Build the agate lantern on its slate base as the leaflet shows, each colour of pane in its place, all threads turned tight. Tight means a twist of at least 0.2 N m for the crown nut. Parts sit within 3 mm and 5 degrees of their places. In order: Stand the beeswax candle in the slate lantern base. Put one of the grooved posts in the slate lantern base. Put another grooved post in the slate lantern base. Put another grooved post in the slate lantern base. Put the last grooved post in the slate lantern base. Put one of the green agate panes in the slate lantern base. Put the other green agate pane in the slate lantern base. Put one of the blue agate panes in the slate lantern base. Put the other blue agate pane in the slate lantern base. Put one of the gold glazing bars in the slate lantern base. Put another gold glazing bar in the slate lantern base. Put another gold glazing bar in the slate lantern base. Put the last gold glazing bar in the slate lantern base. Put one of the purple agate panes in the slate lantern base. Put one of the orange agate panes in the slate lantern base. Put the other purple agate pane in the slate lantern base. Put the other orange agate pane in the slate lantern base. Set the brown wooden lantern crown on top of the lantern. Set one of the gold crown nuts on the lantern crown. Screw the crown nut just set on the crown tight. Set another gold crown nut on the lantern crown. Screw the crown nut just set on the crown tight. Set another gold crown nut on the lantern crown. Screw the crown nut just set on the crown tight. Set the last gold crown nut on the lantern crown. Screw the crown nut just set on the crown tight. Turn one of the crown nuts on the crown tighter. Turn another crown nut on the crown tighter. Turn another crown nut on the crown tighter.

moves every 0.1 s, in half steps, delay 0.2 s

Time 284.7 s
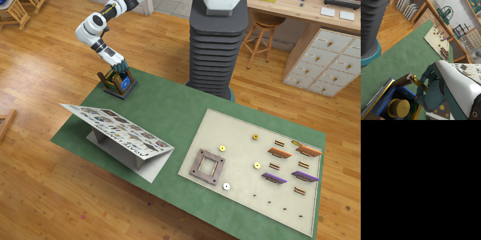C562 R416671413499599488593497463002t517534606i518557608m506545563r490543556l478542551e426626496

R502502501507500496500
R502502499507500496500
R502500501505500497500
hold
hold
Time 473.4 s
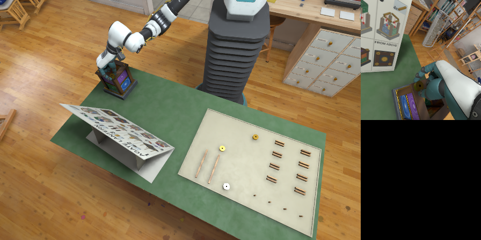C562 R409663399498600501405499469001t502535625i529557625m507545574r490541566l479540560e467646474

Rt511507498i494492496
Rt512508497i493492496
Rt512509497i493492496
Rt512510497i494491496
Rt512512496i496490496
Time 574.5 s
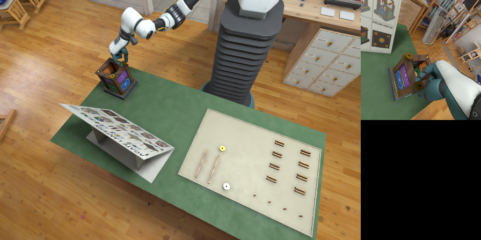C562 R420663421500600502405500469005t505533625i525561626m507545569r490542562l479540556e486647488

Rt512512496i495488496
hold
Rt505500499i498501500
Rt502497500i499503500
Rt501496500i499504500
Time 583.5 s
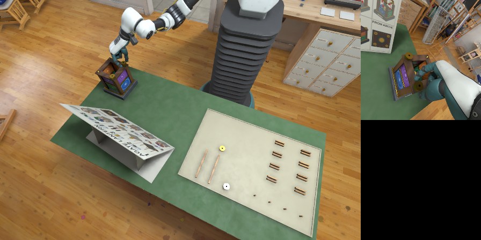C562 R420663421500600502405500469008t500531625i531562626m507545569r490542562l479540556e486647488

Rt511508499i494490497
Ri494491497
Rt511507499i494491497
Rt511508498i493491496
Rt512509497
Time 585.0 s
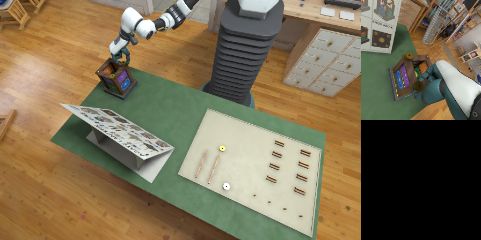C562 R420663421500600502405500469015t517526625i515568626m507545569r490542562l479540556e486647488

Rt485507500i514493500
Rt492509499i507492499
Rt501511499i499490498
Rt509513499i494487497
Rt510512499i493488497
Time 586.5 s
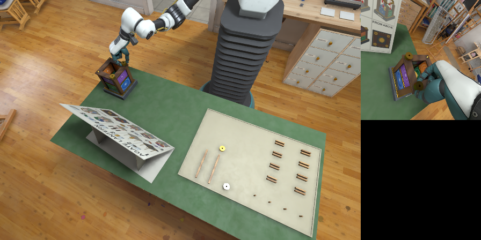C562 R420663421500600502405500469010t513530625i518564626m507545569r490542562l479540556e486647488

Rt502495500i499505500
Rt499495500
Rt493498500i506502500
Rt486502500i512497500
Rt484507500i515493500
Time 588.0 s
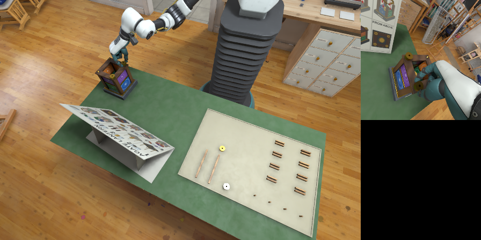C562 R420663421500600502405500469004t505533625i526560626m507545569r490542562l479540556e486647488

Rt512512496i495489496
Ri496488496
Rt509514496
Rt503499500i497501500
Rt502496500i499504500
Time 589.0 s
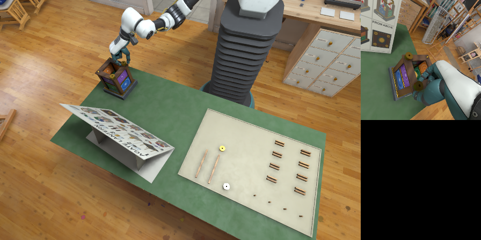C562 R420663421500600502405500469016t514525625i517568626m507545569r490542562l479540556e486647488

Rt494509499i506491499
Rt504512499i498489498
Rt510513498i493487496
Rt512508499i494490497
Ri494491497
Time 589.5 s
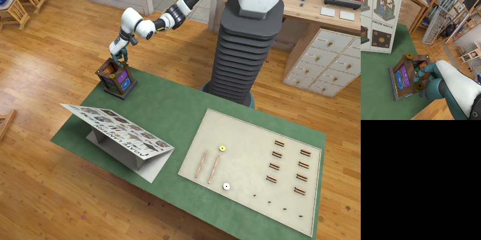C562 R420663421500600502405500469002t501535625i530558625m507545569r490542562l479540556e486648488

Rt511508499
Rt511508498i494491496
Rt512509498i494491496
Rt512510497i493491496
Rt513511496i494490496
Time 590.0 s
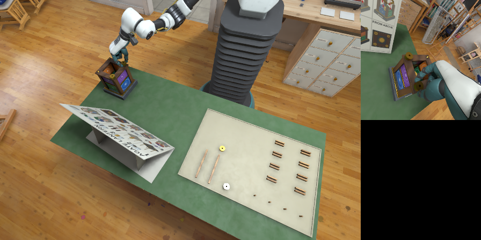C562 R420663421500600502405500469005t505533625i525560626m507545569r490542562l479540556e486648488

Ri495489496
Rt510513496i497488496
Rt505500500i497500500
Rt503498500i498503500
Rt502496500i499505500
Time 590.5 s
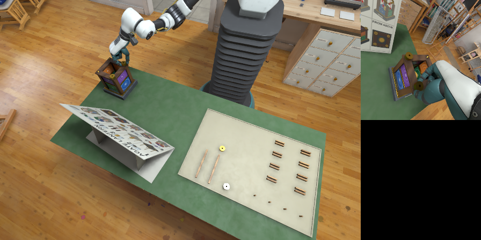C562 R420663421500600502405500469010t515529625i516563626m507545569r490542562l479540556e486648488

Rt498497500i501503500
Rt491499500i507501500
Rt485503500i513497500
Rt484507500i514493500
Rt491508499i509492499
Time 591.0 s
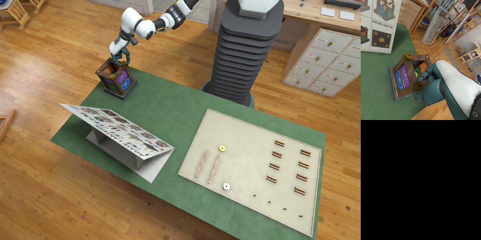C562 R420663421500600502405500469016t512526625i519568626m507545569r490542562l479540556e486648488

Rt500510499i501491498
Rt508512499i495488497
Rt510512499i493488497
Rt511508500i494491498
Rt511507499
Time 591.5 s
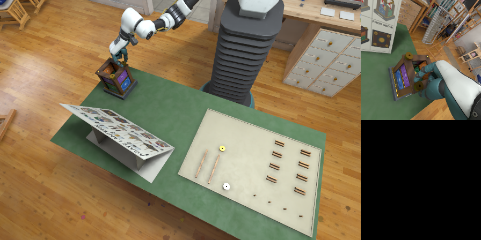C562 R420663421500600502405500469002t502535625i529558625m507545569r490542562l479540556e486648488

Rt512508498i495491496
Ri494491496
Rt512510497i493491496
Rt512511497i493490496
Rt513512496i495489496
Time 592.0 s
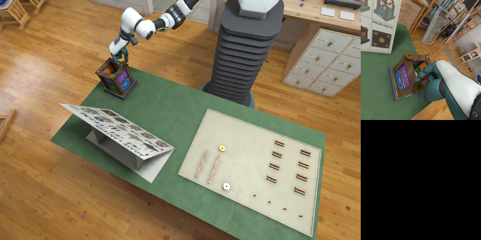C562 R420663421500600502405500469006t506532625i524561626m507545569r490542562l479540556e486647488

Ri496488496
Rt509514496
Rt503499500i498502500
Rt502496500i500505500
Rt500496500
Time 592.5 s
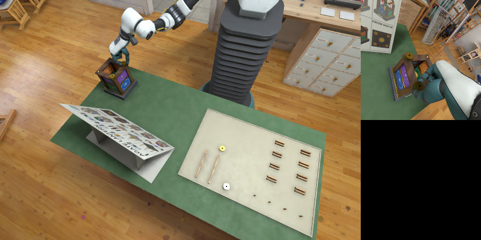C562 R420663421500600502405500469010t516529625i515564626m507545569r490542562l479540556e486648488

Rt495497499i505503499
Rt488501500i511499500
Rt484506500i515494500
Rt487508500i511492500
Rt496510499i504491499
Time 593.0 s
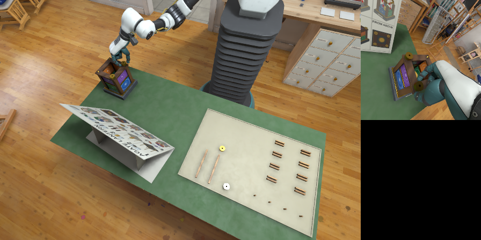C562 R420663421500600502405500469016t509526625i523568626m507545569r490542562l479540556e486648488

Rt505512499i496489498
Rt510513499i493487497
Rt511508499i494490497
Rt511508499i495491497
Rt511508498i494491496
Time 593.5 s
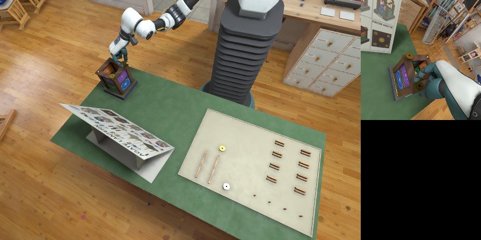C562 R420663421500600502405500469002t502535625i528558626m507545569r490542562l479540556e486648488

Rt512508498
Rt512509497i493491496
Rt513510497i494490496
Ri494490496
Rt511513496i496488496
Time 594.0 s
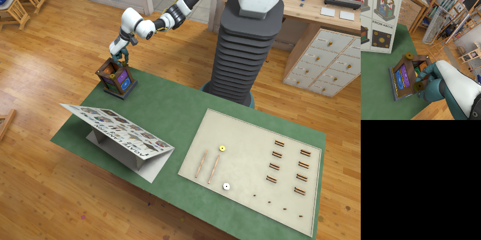C562 R420663421500600502405500469007t507531625i523562626m507545569r490542562l479540556e486648488

Rt509514496
Rt504500500i497501500
Rt502497500i498504500
Rt501496499i498505499
Rt497497499i502503499
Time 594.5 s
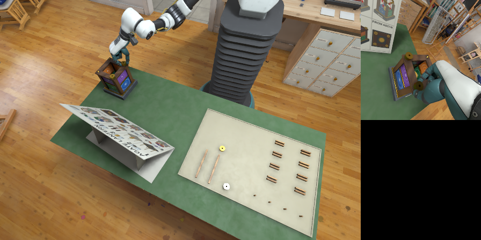C562 R420663421500600502405500469011t516529625i515565626m507545569r490542562l479540556e486648488

Rt491499500i509500500
Rt485504500i514496500
Rt485507500i514493500
Rt492509500i507492500
Rt501511500i499490499
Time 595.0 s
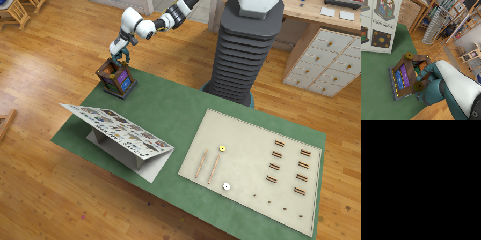C562 R420663421500600502405500469013t505527625i526566626m507545569r490542562l479540556e486648488

Rt509513499i494487497
Rt510512498i493488496
Rt511508499i494491497
Rt511507499
Rt512507498i495492496
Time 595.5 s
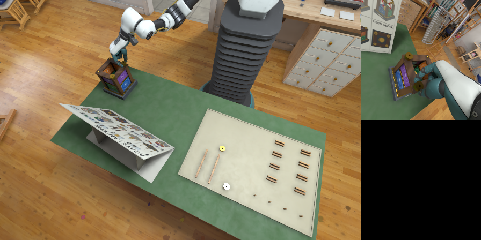C562 R420663421500600502405500469001t502535625i528558626m507545569r490542562l479540556e486648488

Rt512508498i494491496
Rt513510497i494491496
Rt513511497i494490496
Rt512512496i495489496
Rt510513496i496488496
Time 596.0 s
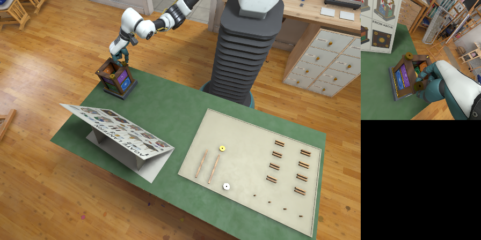C562 R420663421500600502405500469008t508531625i522562626m507545569r490542562l479540556e486648488

Rt508514496
Rt503498500i498502500
Rt502496500i499505500
Rt499496500i500505500
Rt493498500i506502500
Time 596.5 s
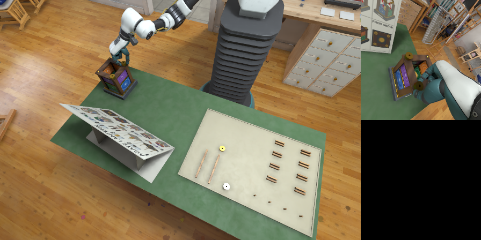C562 R420663421500600502405500469012t517528625i515565626m507545569r490542562l479540556e486648488

Rt486502500i512498500
Rt484506500i515494500
Rt489508499i510492499
Rt498510499i502491499
Rt507512499i496488498
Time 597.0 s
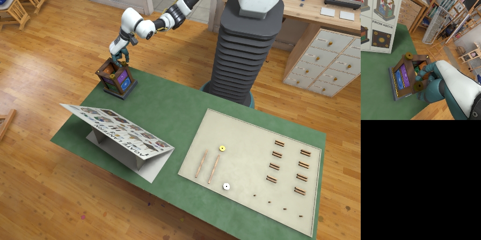C562 R420663421500600502405500469011t502528626i529565626m507545569r490542562l479540556e486648488

Rt510513499i493487497
Rt511508499i494491497
hold
Rt511508498i494491496
Rt512508498i494491496
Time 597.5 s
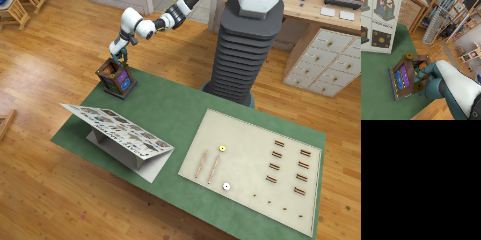C562 R420663421500600502405500469002t503535625i528559626m507545569r490542562l479540556e486648488

Rt513509497i494491496
Rt513510497i494490496
R503496503t512512496i494489496
Rt511513496
hold
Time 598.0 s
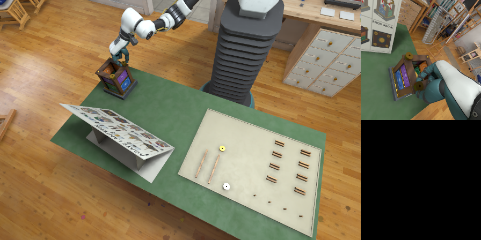C562 R420663421500600502405500469009t510530625i521563626m507545569r490542562l479540556e486648488

Rt503499500i498501500
Rt502496500i499504500
Rt501496500i499505500
Rt496497500i503503500
Rt489501500i510500500
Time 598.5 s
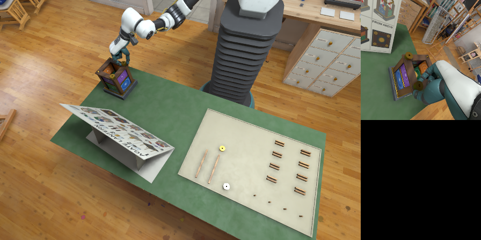C562 R420663421500600502405500469014t517527625i515566626m507545569r490542562l479540556e486648488

Rt484505500i514495500
Rt485508499i513493499
Rt494509499i506491499
Rt503511499i498489498
Rt510512499i493487497
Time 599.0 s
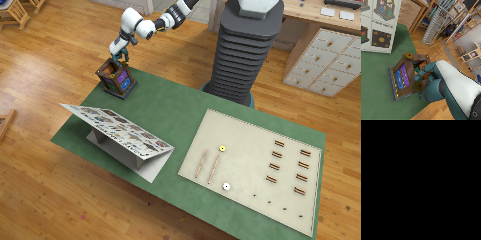C562 R420663421500600502405500469008t500531625i530563626m507545569r490542562l479540556e486648488

Rt511508500
Rt511507500i494491497
Rt511507499
Rt511508498i494491496
Rt512509497i494491496
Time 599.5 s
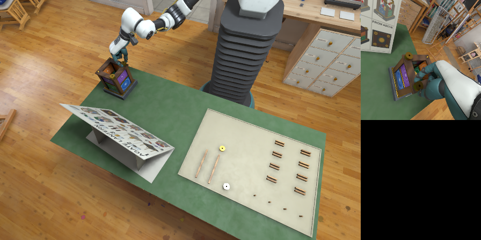C562 R420663421500600502405500469003t504534625i527559626m507545569r490542562l479540556e486648488

Rt512510497i493490496
Rt512511497i493489496
Rt511512496
Rt510513496
Rt505500499i498500499
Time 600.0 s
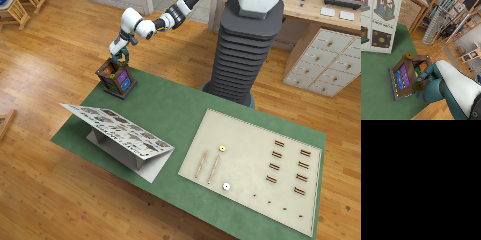C562 R420663421500600502405500469009t511530625i518563626m507545569r490542562l479540556e486648488

Rt503498500i498503500
Rt501496500i498505500
Rt498497500i501503500
Rt491498500i507501500
Rt486503500i513497500
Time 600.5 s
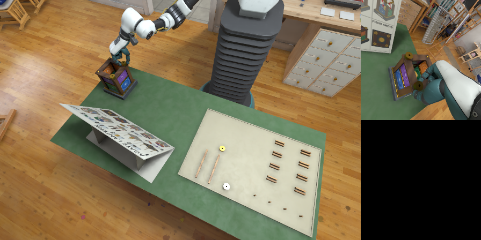C562 R420663421500600502405500469014t517527625i515567626m507545569r490542562l479540556e486648488

Rt484507500i514493500
Rt491509499i509492499
Rt500510499i501490498
Rt508512499i495488497
Rt510512499i493488497
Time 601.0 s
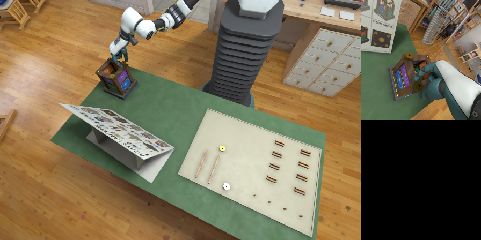C562 R420663421500600502405500469005t500532625i531561626m507545569r490542562l479540556e486648488

Rt511507499i494491497
hold
Rt511507498i494491496
Rt512508498i494491496
Rt512509497i493491496
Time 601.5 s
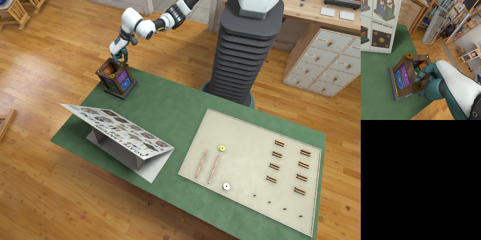C562 R420663421500600502405500469003t504534625i527559626m507545569r490542562l479540556e486648488

Rt513510497i494490496
Rt512512496i495489496
Rt510513496i496488496
Rt508514496
Rt503499500i498501500
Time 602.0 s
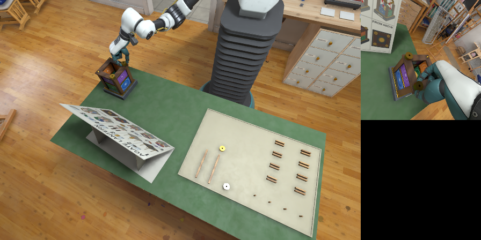C562 R420663421500600502405500469010t513530625i518564626m507545569r490542562l479540556e486648488

Rt502496500i499504500
Rt500495500i500504500
Rt494497500i505503500
Rt487501500i511499500
Rt484506500i515495500
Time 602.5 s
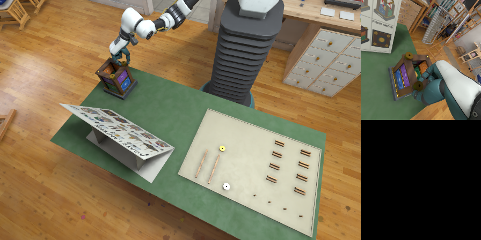C562 R420663421500600502405500469016t517526625i515567626m507545569r490542562l479540556e486648488

Rt488509500i512492500
Rt496510499i504491499
Rt505512499i496489498
Rt510513498i493487496
Rt511508499i494490497
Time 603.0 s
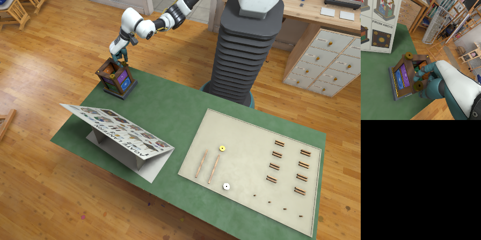C562 R420663421500600502405500469003t500534625i531560626m507545569r490542562l479540556e486648488

Rt511507499
Rt511507499i494491497
Rt511508498i493491496
Rt512509498i493491496
Rt512510497i493490496
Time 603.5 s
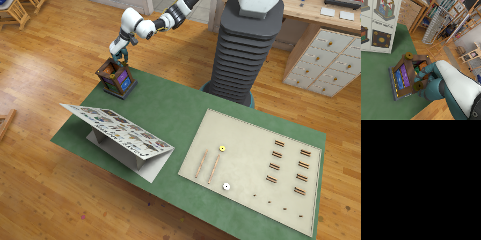C562 R420663421500600502405500469004t504534625i527560626m507545569r490542562l479540556e486648488

Rt512511496i494489496
Rt511512496i495488496
Rt510513496
R504496501t504500500i498501500
Rt502497500i499504500
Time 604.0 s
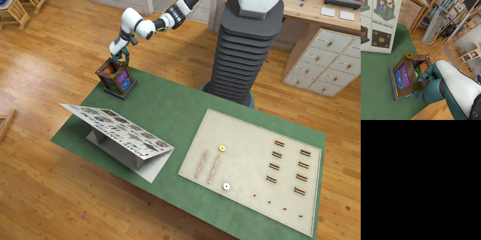C562 R420663421500600502405500469010t514529625i516564626m507545569r490542562l479540556e486648488

Rt501496500i499505500
Rt497497499i502503499
Rt491499500i509500500
Rt485504500i514496500
Rt485507500i514493500
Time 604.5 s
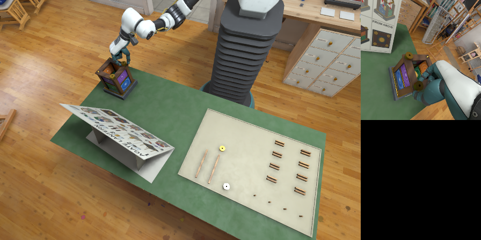C562 R420663421500600502405500469016t515526625i516568626m507545569r490542562l479540556e486648488

Rt492509499i507492499
Rt501511499i499490498
Rt509513499i494487497
Rt510512499i493488497
Rt511507499i495491497
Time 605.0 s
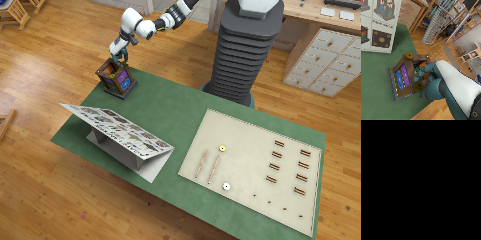C562 R420663421500600502405500469002t501535624i530559625m507545569r490542562l479540556e486648488

Rt511507499i494491497
Rt512507498
Rt512508498i494491496
Rt512510497i493490496
Rt512511497
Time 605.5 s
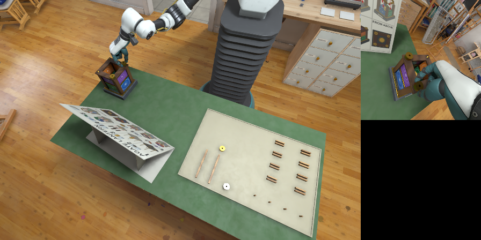C562 R420663421500600502405500469005t505533625i526560626m507545569r490542562l479540556e486648488

Rt512512496i494489496
hold
hold
Rt503498500i498502500
Rt502495500i499505500
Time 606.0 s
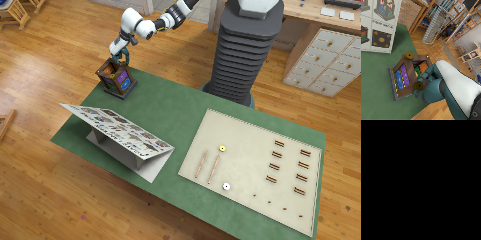C562 R420663421500600502405500469010t515530625i516564626m507545569r490542562l479540556e486648488

Rt499495500i500504500
Rt493498500i506502500
Rt486502500i512498500
Rt484507500i515494500
Rt489508499i510492499
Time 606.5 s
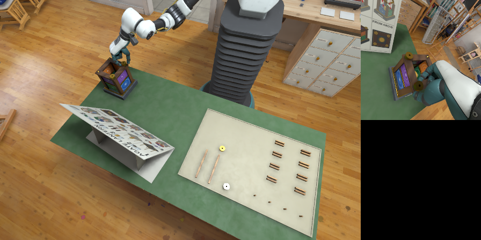C562 R420663421500600502405500469016t513525625i518568626m507545569r490542562l479540556e486648488

Rt498510499i502491498
Rt507512499i496488497
Rt510513499i493487497
Rt511508500i494490498
Rt511507499i494491497
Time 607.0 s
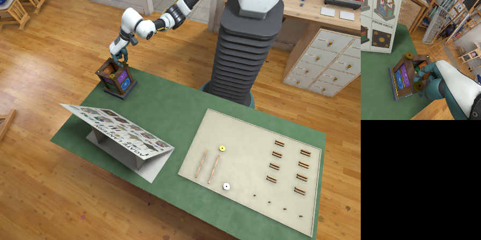C562 R420663421500600502405500469001t502535625i529558625m507545569r490542562l479540556e486648488

Rt511507498i494491496
Rt512508498i494491496
Rt512509497i494491496
Rt512510497i494490496
Rt512512496i494489496
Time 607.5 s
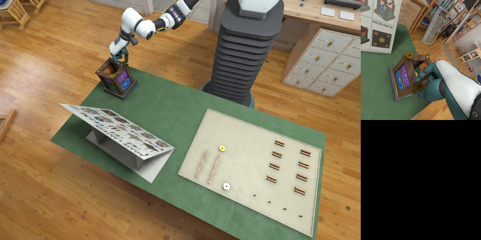C562 R420663421500600502405500469006t506532625i524561626m507545569r490542562l479540556e486648488

Rt511513496
Ri498487496
Rt503499500i498501500
Rt502496500i499504500
Rt500495500i499504500
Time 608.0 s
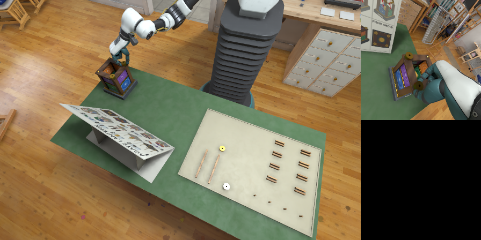C562 R420663421500600502405500469010t516530625i516564626m507545569r490542562l479540556e486648488

Rt496497499i503503499
Rt489500500i510499500
Rt484505500i514495500
Rt486508500i513493500
Rt494509499i506492499
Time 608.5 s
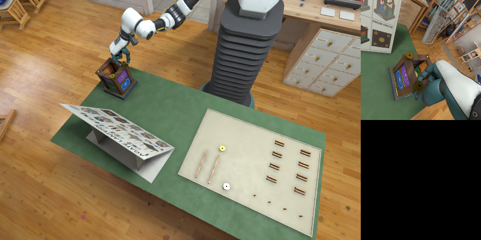C562 R420663421500600502405500469016t510526625i521567626m507545569r490542562l479540556e486648488

Rt504511499i498490498
Rt509513499i493487497
Rt511508500
Ri495491497
Rt511508499i495491497
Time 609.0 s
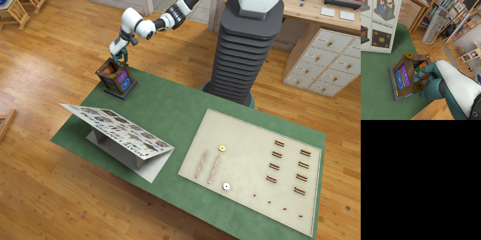C562 R420663421500600502405500469002t502535625i528559626m507545569r490542562l479540556e486648488

Rt511508498i494491496
Rt512508497i493491496
Rt513509497i493490496
Rt513511496i494489495
Ri495488496
